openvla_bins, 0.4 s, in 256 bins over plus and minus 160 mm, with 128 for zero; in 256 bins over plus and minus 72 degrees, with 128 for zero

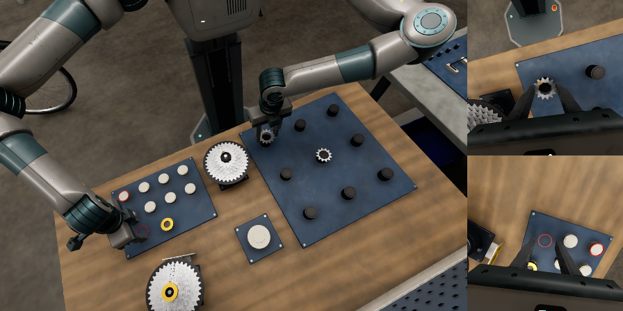R -305 241 754, 6 43 90, -56 -73 39, 54. L 119 -74 850, 6 43 90, 94 -32 9, 58. Base. Camera 799, -6 -43 -90

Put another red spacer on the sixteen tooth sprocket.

129 133 138 128 128 128 107 128 128 128 128 128 128 95 128 128 128
